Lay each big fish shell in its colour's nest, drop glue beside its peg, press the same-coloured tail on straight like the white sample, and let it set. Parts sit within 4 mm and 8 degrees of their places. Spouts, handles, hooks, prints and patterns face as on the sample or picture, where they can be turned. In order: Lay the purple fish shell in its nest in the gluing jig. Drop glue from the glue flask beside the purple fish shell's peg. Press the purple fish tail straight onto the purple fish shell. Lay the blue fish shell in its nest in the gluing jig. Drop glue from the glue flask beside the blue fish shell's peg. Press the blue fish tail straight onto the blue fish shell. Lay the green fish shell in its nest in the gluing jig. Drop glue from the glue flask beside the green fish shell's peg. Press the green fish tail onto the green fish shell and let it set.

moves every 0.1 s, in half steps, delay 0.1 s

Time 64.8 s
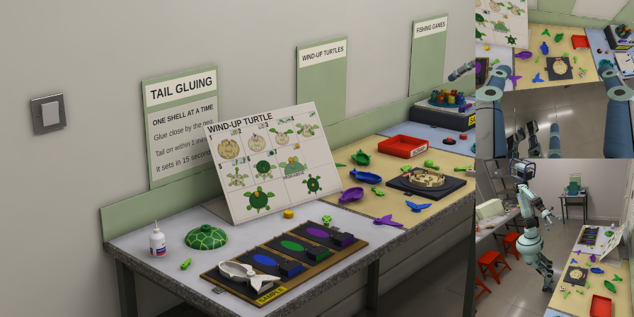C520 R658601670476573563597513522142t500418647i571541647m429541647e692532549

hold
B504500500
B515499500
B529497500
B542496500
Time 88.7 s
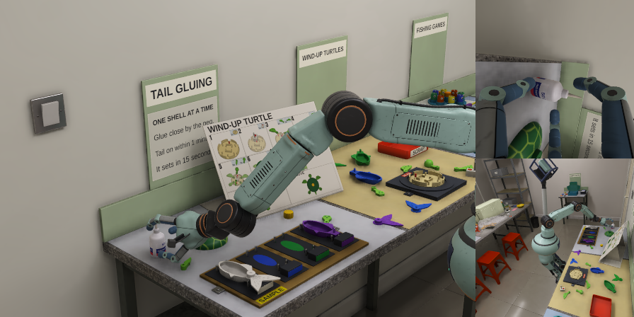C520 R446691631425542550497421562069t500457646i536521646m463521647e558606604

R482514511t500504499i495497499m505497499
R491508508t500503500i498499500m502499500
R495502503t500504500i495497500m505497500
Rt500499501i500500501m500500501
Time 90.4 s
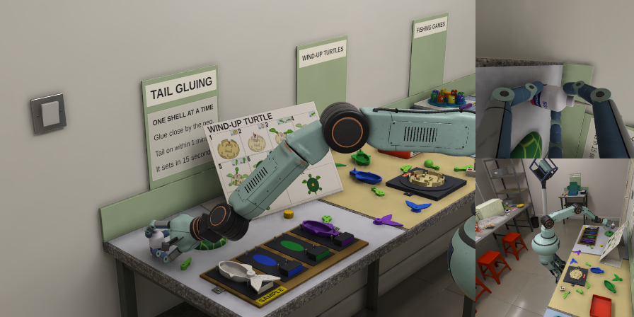C520 R444693633425542550497422562040t500470647i521512645m475517647e558611605

R500498500
R500488500
R502474501
R506454502504498495500
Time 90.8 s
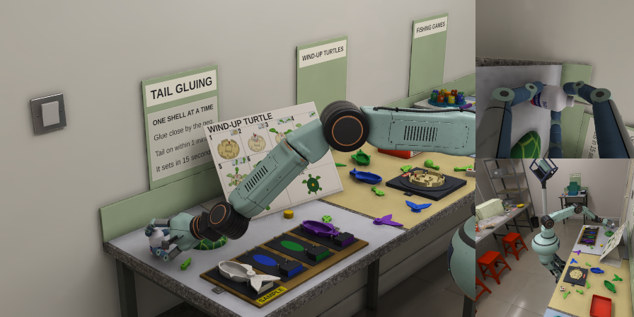C520 R444691633424542550497422562040t500470646i521512645m475517647e558610605

R514440502509496492500i496500499m508491497
R526440504517492486500
R536450507522490480500
R543460508525490477500
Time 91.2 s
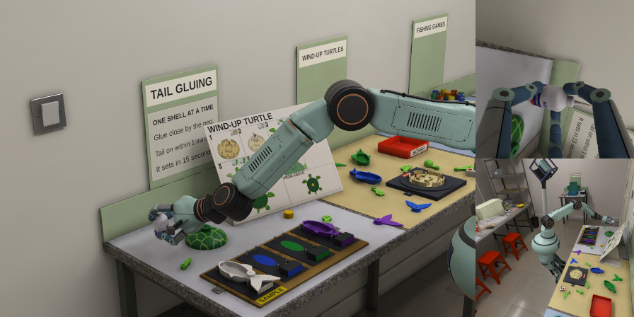C520 R449678634426544551485416552040t500470646i521512645m474517647e561594606

R548470509527490478500
R550476509528490476500
R552480510526492475500
R555484510528492474500
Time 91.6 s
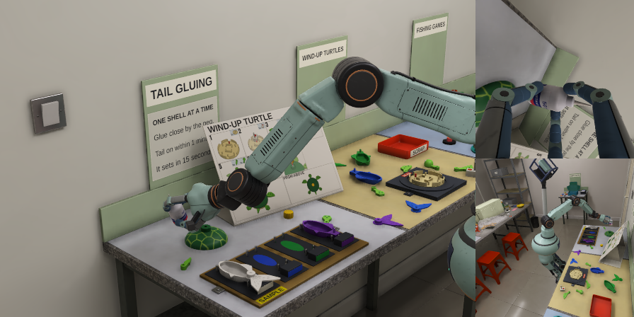C520 R460672636430546554467411532040t500470646i521512645m474517647e566582606

R555490510526490472500
R556492508525492474500i496501499m508491496
R558494510526492475500
R560498509526492472500
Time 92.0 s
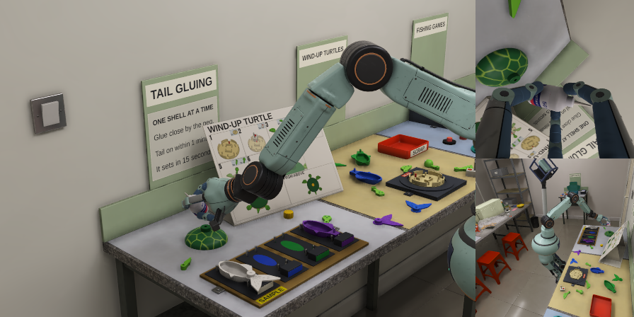C520 R473670638435548559448415511041t500470646i521513645m474517647e570574606

R560502509526492472500
R562502511525492474500
R562504511525494474500
R561504512526494472500
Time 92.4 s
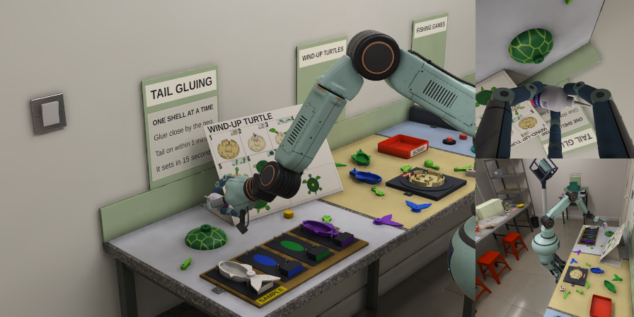C520 R487671641441549564432428492041t500470646i521513645m474517647e573569606

R559506511525494471500
R562506511523494473500
R563508512523494473500
R563508512525494471500
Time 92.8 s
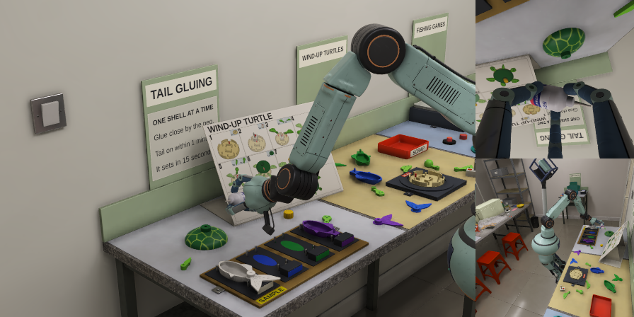C520 R501672643447548570419446476041t500470646i521513645m474517647e576566606

R559506511525494471500
R559506511525492471500
R559506511525494471500
R559504511523494473500
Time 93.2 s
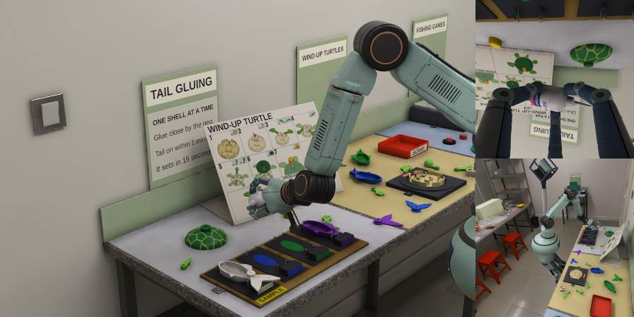C520 R514673646453546576412471463041t500470646i521513645m474517647e576565605

R559504511523494473500
R558504510525494471500
R558504510525494471500
R556504511525494471500
